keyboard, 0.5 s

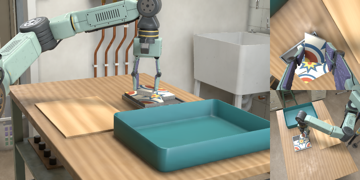R 44 325 1237, -1 100 -1, -99 -1 15, 51. Base. Camera 409, 1 27 96, 100 -3 0

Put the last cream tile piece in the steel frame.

> d75 f17 w30 e43 x10
